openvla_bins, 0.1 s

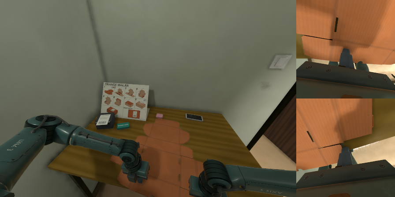R 211 415 401, 2 88 48, 96 12 -26, 0. L -37 381 463, 16 88 44, 95 -1 -33, 0. Base. Head 11 29. Camera 573, 0 -87 -49

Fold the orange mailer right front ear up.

126 121 125 128 128 128 0 128 128 128 128 128 128 0 128 128 128 128 128
